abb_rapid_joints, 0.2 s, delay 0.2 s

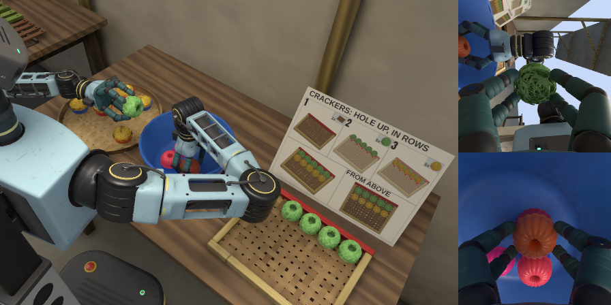R joints 66 61 -75 124 -103 91 65, 387 -209 48, 0 0 -100, -100 6 0, 48, tips 19 -32 131, 19 32 131, -19 32 131, -19 -31 131. L joints 50 55 -68 121 -18 32 -95, 371 -30 231, -6 -99 8, 1 8 100, 38, tips 19 27 130, 19 -28 131, -19 -28 131, -19 29 131. Torso joints 597. Base. Camera -223 -549 908, 62 22 -75, 40 -91 6
T_ROB_R: MoveAbsJ [66.2,61.4,-75.1,124.4,-102.6,91.1,65.1], vmax, fine, tool0;
T_ROB_R: g_MoveTo 47.9;
T_ROB_R: Set_thumb [19.1,-32.0,130.6];
T_ROB_R: Set_index [18.6,32.1,131.1];
T_ROB_R: Set_middle [-18.6,32.1,130.8];
T_ROB_R: Set_ring [-18.6,-31.3,131.0];
T_ROB_L: MoveAbsJ [50.3,54.7,-67.9,121.1,-17.8,32.1,-95.0], vmax, fine, tool0;
T_ROB_L: g_MoveTo 38.4;
T_ROB_L: Set_thumb [19.1,27.0,130.3];
T_ROB_L: Set_index [18.6,-27.7,130.8];
T_ROB_L: Set_middle [-18.6,-27.9,130.9];
T_ROB_L: Set_ring [-18.6,28.8,130.8];
Set_torso [596.7];
Set_base [0.0,0.0,0.0];

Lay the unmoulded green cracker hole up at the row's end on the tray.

T_ROB_R: MoveAbsJ [67.4,69.5,-66.6,126.9,-88.5,85.3,59.3], vmax, fine, tool0;
T_ROB_R: g_MoveTo 54.2;
T_ROB_R: Set_thumb [19.1,-34.2,130.8];
T_ROB_R: Set_index [18.6,35.4,131.2];
T_ROB_R: Set_middle [-18.6,35.3,130.8];
T_ROB_R: Set_ring [-18.6,-35.3,131.0];
T_ROB_L: g_MoveTo 23.9;
T_ROB_L: Set_thumb [18.9,19.9,128.8];
T_ROB_L: Set_index [18.6,-15.9,128.3];
T_ROB_L: Set_middle [-18.6,-16.1,128.4];
T_ROB_L: Set_ring [-18.6,15.3,127.8];
Set_base [-0.2,0.1,0.0];
